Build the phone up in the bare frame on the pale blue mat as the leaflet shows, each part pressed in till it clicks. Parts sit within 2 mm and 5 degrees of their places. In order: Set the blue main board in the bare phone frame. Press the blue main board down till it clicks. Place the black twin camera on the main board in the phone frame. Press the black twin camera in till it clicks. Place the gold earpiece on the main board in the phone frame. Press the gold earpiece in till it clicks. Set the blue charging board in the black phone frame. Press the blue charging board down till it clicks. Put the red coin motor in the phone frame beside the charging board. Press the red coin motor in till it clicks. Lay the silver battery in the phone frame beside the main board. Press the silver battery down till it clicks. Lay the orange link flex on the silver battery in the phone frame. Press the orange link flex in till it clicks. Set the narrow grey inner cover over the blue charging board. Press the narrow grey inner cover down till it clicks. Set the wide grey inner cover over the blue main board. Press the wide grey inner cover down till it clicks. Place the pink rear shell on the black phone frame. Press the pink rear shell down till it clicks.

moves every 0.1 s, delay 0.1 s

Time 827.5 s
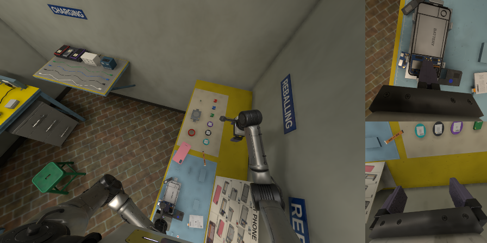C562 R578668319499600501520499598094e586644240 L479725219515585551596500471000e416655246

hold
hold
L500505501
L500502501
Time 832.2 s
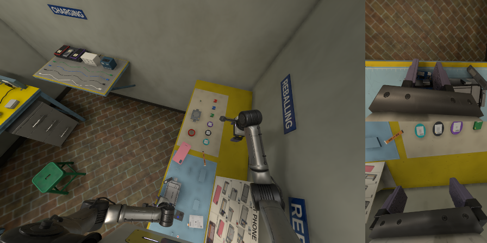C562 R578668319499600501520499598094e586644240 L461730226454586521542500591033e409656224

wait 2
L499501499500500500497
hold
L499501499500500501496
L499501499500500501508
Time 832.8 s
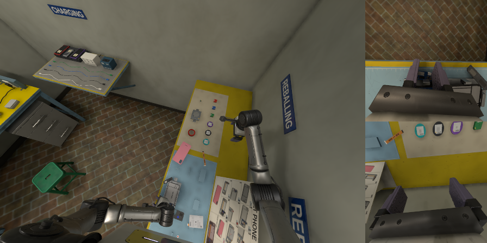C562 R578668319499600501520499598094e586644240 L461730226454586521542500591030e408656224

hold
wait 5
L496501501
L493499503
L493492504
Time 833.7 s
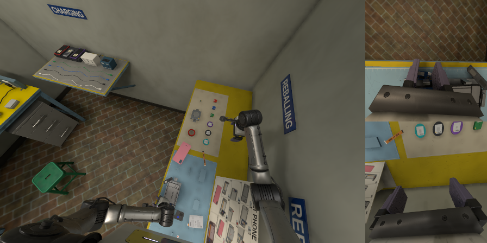C562 R578668319499600501520499598094e586644240 L461730226454586521542500591031e408656224

L495485505500501501500
L502479507500508501508
L512477509500516500500
L518479514501524500500
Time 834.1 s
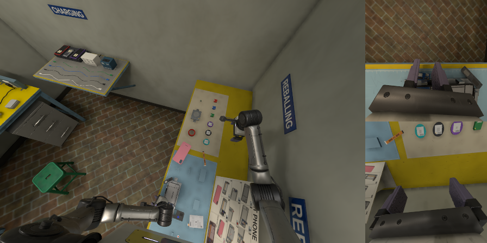C562 R578668319499600501520499598094e586644240 L460724228455586523546501589028e406655226

L519483517501530500497
L516489514500526500500
L508496506500513500497
hold
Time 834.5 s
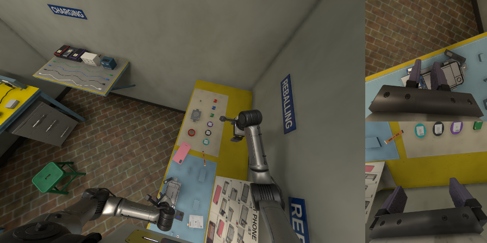C562 R578668319499600501520499598094e586644240 L468717234467586538575500566024e407655235

L500500499500500500497
hold
L500500501500500500497
hold
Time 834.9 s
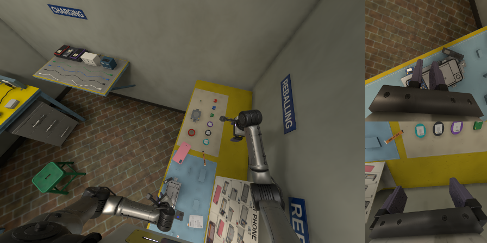C562 R578668319499600501520499598094e586644240 L468717234468586539577500564018e407655235

L500500500500500500497
hold
L500500499500500500497
hold
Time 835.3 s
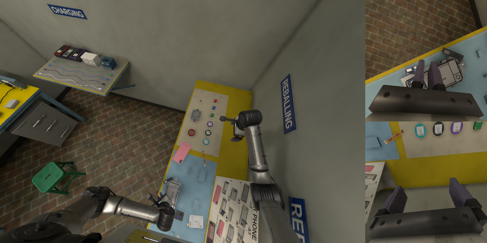C562 R578668319499600501520499598094e586644240 L468717234468586539577500564012e407655235

L500500500500500500497
hold
L500500500500499500537
L497502497500495500500
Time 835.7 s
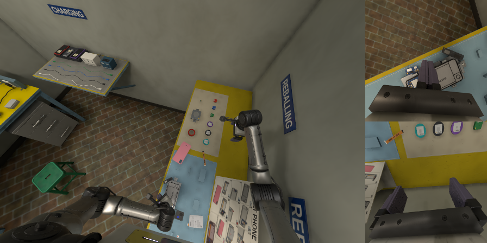C562 R578668319499600501520499598094e586644240 L468717234468586539577500564000e407655235

L494505493500491500500
L492508490500486500500
L491510489500482500500
L492511489500481500500
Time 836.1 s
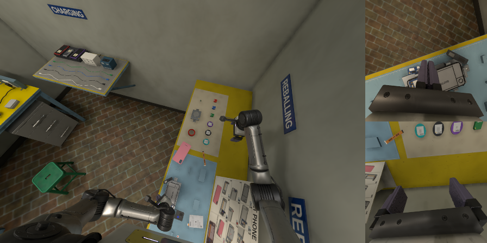C562 R578668319499600501520499598094e586644240 L466719232463586535569500573006e407655232

L492511490499482500500
L493512491499485500500
L494513493500487500500
L496513495
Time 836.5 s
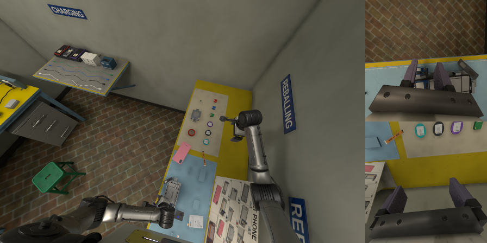C562 R578668319499600501520499598094e586644240 L463723228455586524548501588037e407656225

L498512497500497500500
L499510498
L499508499
hold
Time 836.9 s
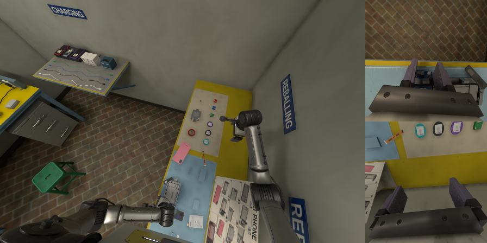C562 R578668319499600501520499598094e586644240 L461729226454586521541501591037e408656223

L500502500
hold
hold
hold
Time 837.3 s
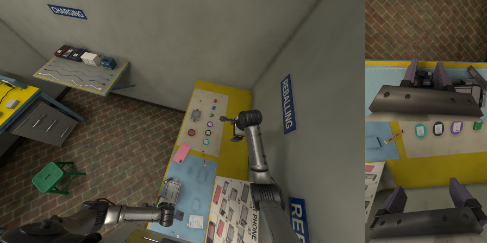C562 R578668319499600501520499598094e586644240 L461730226454586521541500591037e408656223

L500500500500500500494
hold
L500501500500500500494
hold
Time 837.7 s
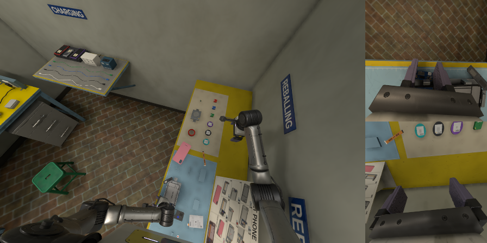C562 R578668319499600501520499598094e586644240 L461730226454586521541500591031e408656223

L500500499500500500494
hold
L500501499500501500494
hold
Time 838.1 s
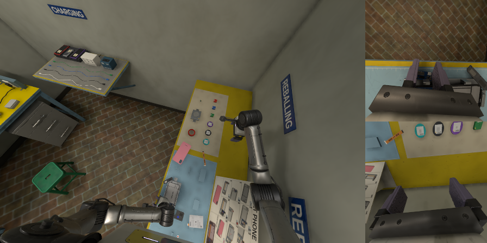C562 R578668319499600501520499598094e586644240 L461730226454586521541500591031e408656223

hold
L500500499499500500504
hold
L498501500
L497502501
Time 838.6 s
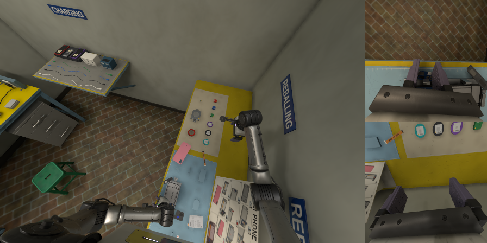C562 R578668319499600501520499598094e586644240 L461730226454586521542500591030e408656223

L496502501
L494502502500500501500
L492503503
L491503503
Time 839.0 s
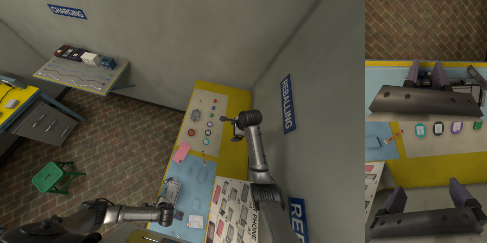C562 R578668319499600501520499598094e586644240 L461730226455587521542500591030e407656223

hold
L491503503
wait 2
L490503503501497503500
L489503503500494503500
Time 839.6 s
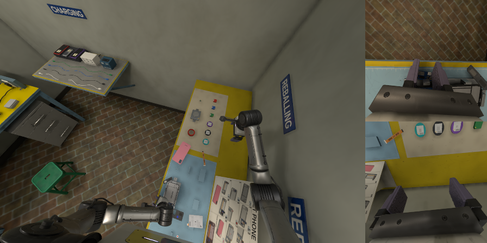C562 R578668318499600501520499598094e586644240 L461730226456587520542500591030e407656223

L488503503500492503500
L488503503501492503500
L488503504501492503500
L487503504501492503500
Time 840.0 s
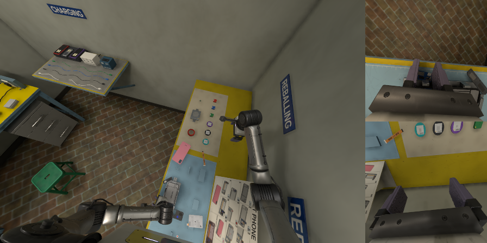C562 R578668318499600501520499598094e586644240 L461730226455588517535500594030e407656222

hold
L489503504
hold
hold
L495501502500500502519
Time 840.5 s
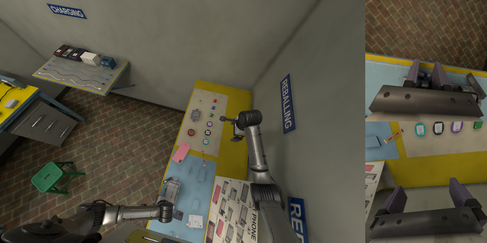C562 R578668318499600501520499598094e586644240 L460730226454588514528500596030e406656222

L499500500500500500500
L500499499
L500498499500500499500
L502499499498503494500
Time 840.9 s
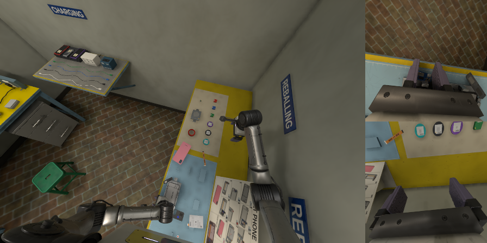C562 R578668319499600501520499598094e586644240 L460730226454588514529500596031e407656221

L502500500495507488500
L502501501494509485500
L503502500495509486500
L503504499497506491500
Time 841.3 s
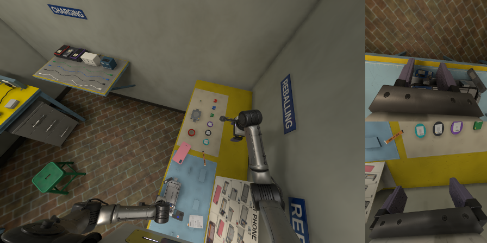C562 R578668319499600501520499598094e586644240 L461729226468594512536501593049e401653223

L502505500
L500505501
L500504501
hold
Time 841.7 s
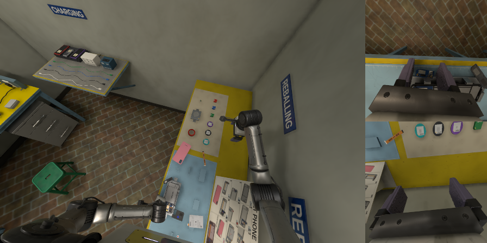C562 R578668319499600501520499598094e586644240 L462731225476597511541500591049e399652225

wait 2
L500500500500500500460
L500500500500500500460
L500500500500500500460
hold
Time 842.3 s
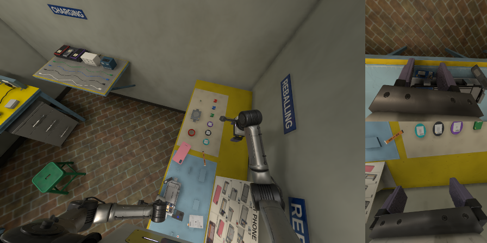C562 R578668319499600501520499598094e586644240 L462732226476597511541500591049e399652225

L500500500500500500460
L500500500500500500490
L498500500500500500490
L495500501500500500490
L492500502500499500500
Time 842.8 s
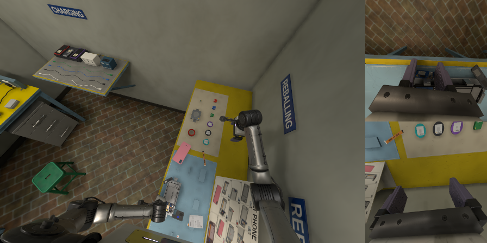C562 R578668319499600501520499598094e586644240 L462732225476597511541500591039e399652225

L488500503500497500500
L486500503500495501500
L484499502501491502500
L483499502501488503500e495497498
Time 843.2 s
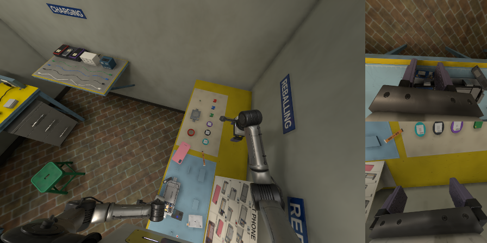C562 R579667318499600501520499598094e586644240 L461732225479597509540500592039e396651225

L483500501500486504500
L483500500500487504500
hold
hold
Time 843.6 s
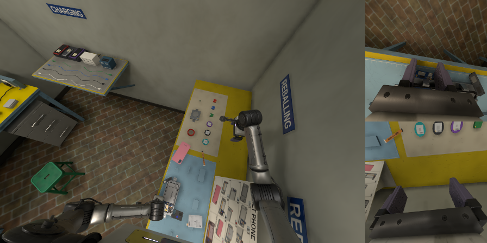C562 R579668319499600501520499598094e586644240 L461732225478597506526499597040e396651223

hold
L483500503
L482501504
L480501505
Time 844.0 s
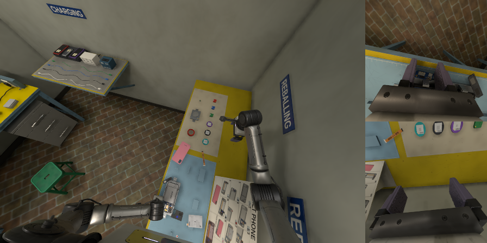C562 R579668318499600501520499598094e586644240 L460732225479597506524499597040e396651223

L478502505
hold
L479502505
L480502505501498505500
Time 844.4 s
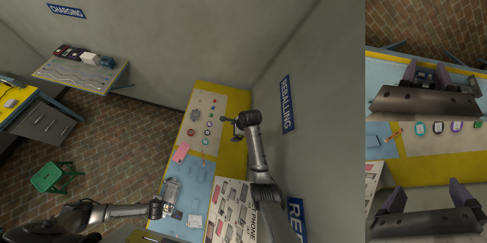C562 R579668318500600501520499598094e585644240 L460732225479598505524500597040e395651223

hold
L481502505501498505510
L486501503501499504506
L492500502500500502500
L503499499
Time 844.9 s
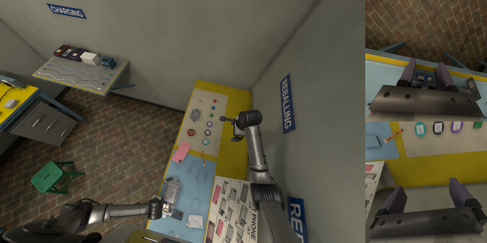C562 R578668319499600501520499598094e586644240 L457732226478597506524500597049e394650223

L513499496500500498500
L508500498
hold
L502500500500503501500
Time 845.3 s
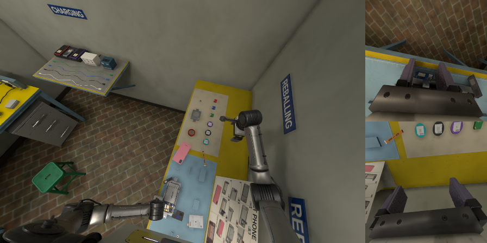C562 R578668319499600501520499598094e586644240 L460732225479598506524500597046e396651223

L505500499500506502500
L505500500501507503500
L504500500501507503500
hold
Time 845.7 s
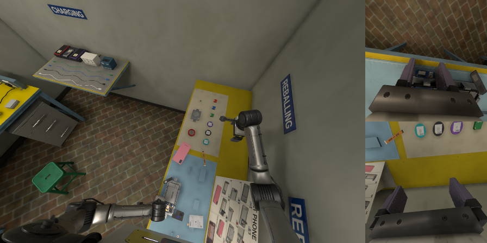C562 R578668319499600501520499598094e586644240 L462732225477597508531500595046e398652223

L500500500500502501500
hold
hold
hold
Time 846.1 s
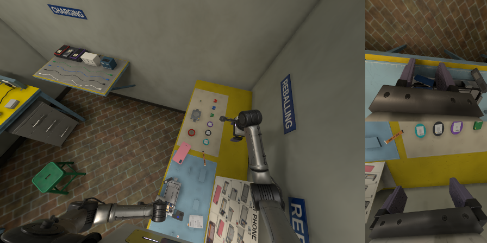C562 R578668319499600501520499598094e586644240 L462732225476597509534500594046e399653224

hold
hold
hold
hold
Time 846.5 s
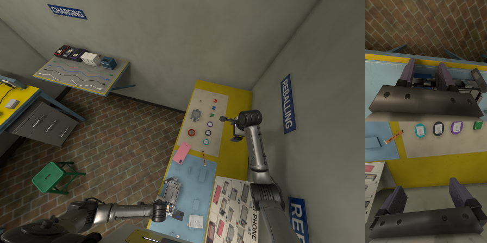C562 R578668319499600501520499598094e586644240 L462732225476597509534500594046e399653224

L500500500500500500512
hold
hold
hold
hold
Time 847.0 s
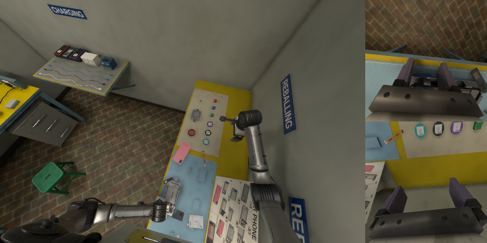C562 R578668319499600501520499598094e586644240 L462732225476597509534500594056e399653224

hold
hold
hold
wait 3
L500496499501499503500
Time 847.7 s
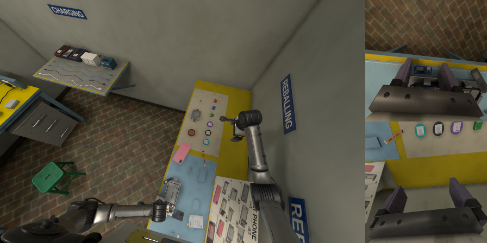C562 R578668319499600501520499598094e586644240 L462732225476597509534500594058e399653224

L499491499502498507500
L499487499504498511500
L498485499505497514500
L498486498504497514500
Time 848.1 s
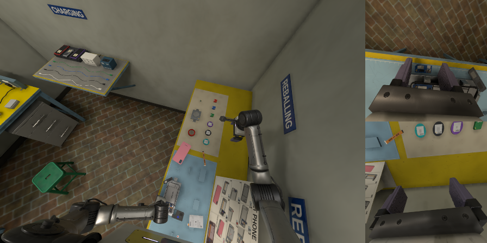C562 R578668319499600501520499598094e586644240 L462729225467594511532500595058e401654223

L499490499503498511500
L499494500502499506500
hold
hold
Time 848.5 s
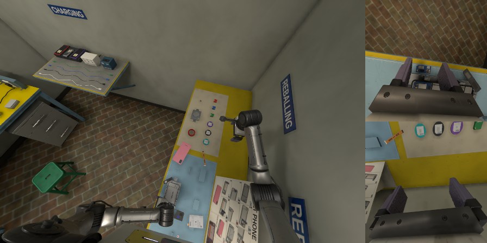C562 R578668319499600501520499598094e586644240 L461724224453587514529500596058e406655221

hold
L498506500500498501479
L495512500500496502500
L495515500500496502500
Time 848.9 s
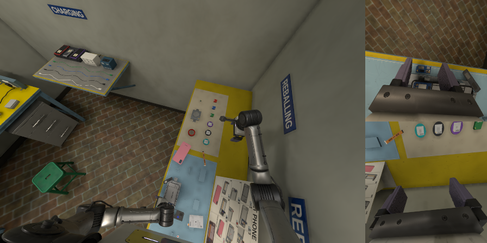C562 R578668319499600501520499598094e586644240 L461725224452587514528500596058e407656221

L497513500
L499510500
L499508500
hold
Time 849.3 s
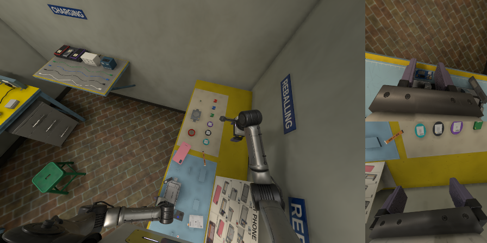C562 R578668319499600501520499598094e586644240 L459730224450586512525501597037e408656220

hold
hold
L500501500500500500497
hold
hold
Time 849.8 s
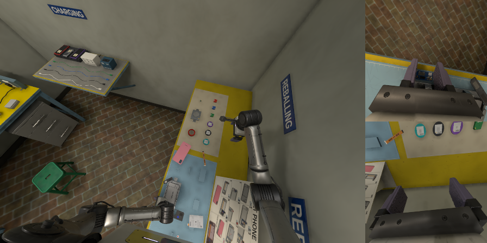C562 R578668319499600501520499598094e586644240 L459732224450586512525500597037e409656220

L500501500500500500497
hold
L500501500500500500497
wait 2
L500496501
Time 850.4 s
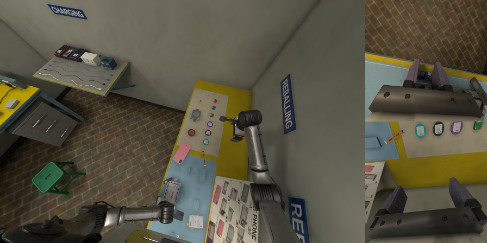C562 R578668319499600501520499598094e586644240 L459731224450586513525500597031e409656220

L501487501
L504477504500504500500
L509471509500512500500
L514471514500522500500
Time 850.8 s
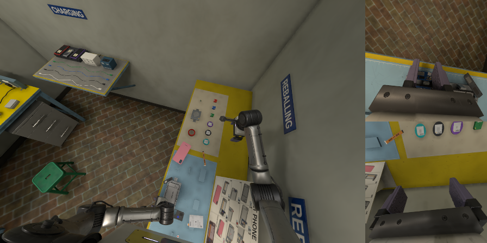C562 R578668318499600501520499598094e586644240 L460725225451586515529500596031e407656220

L518476518500531500500e502500529
L520482520500537501500e505500535
L521487520500538501500e506499535
L521491519500538500500
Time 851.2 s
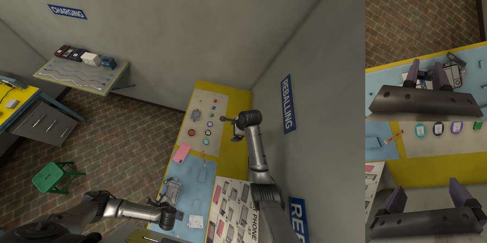C562 R578668319499600501520499598094e586644240 L468715233462586535569501573031e408656231

L521495518500538500500
L521498518500538500500
L522501516500539500500
L520504514500537500500
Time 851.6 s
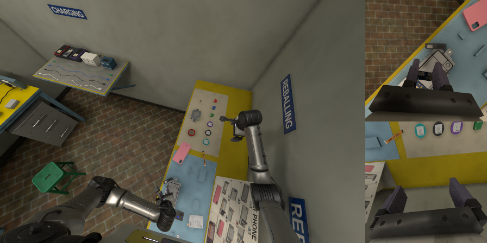C562 R578668319499600501520499598094e586644240 L477713240486586550597501526030e410654245

L516507511500534500500
L512509508499528500500
L507509505499521500500e502492520
L504507503500513499500
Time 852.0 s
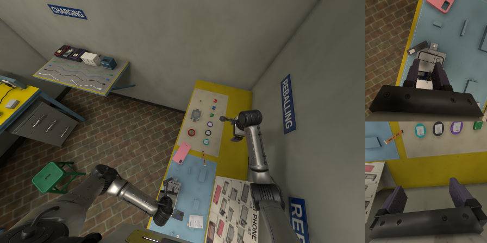C562 R578668319499600501520499598094e586644240 L483716244510586550598501480030e411650257

L502503501500506499500
hold
hold
hold
L502503508
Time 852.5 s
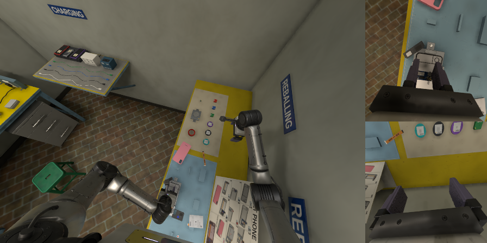C562 R578668319499600501520499598094e586644240 L484718245514586549596500471030e411649260

L504506515
L505509519500501500500
L505510517
L504510513
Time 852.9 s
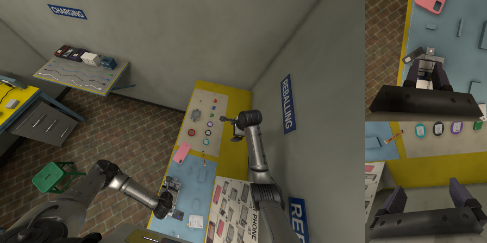C562 R578668319499600501520499598094e586644240 L485720250515586549596500471030e412648262

L503510509
L501509504
L500507502
L500504500
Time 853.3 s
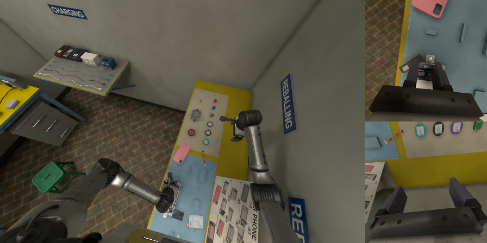C562 R578668319499600501520499598094e586644240 L487724254515586549596500471030e414648263

hold
hold
L500500500500500500507
hold
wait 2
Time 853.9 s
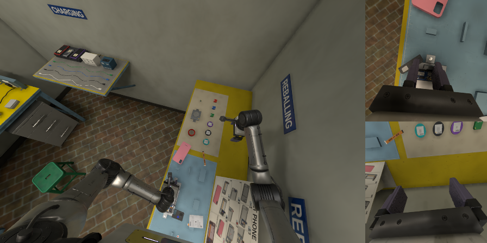C562 R578668319499600501520499598094e586644240 L487725254515586549596500471030e414649263

hold
hold
L500499500
L500495500
L500492500
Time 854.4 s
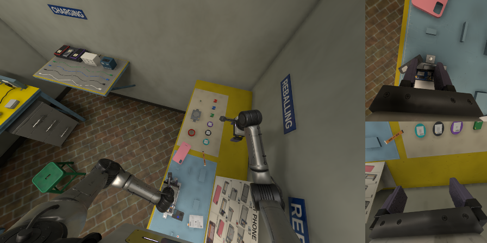C562 R578668319499600501520499598094e586644240 L487725254515586549596500471037e414649263

L500493500
hold
hold
hold
